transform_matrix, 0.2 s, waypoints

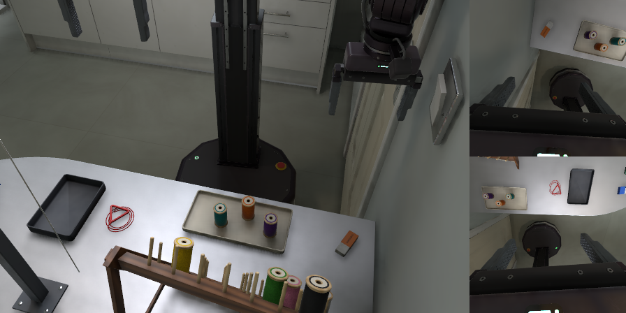R 529 -125 1201, 0 0 -100, 0 -100 0, 110. L 522 324 1071, 0 0 -100, 0 -100 0, 110. Camera 1108 177 1530, -69 -11 -72, -15 99 -1
right matrix: 1.000 0.000 0.000 0.529 0.000 -1.000 0.000 -0.125 0.000 0.000 -1.000 1.201; gripper: 0.110
left matrix: 1.000 0.000 -0.001 0.522 0.000 -1.000 0.000 0.324 -0.001 0.000 -1.000 1.071; gripper: 0.110

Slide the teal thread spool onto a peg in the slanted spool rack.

right matrix: 1.000 0.000 0.000 0.528 0.000 -1.000 0.000 -0.125 0.000 0.000 -1.000 1.202
left gripper: 0.070
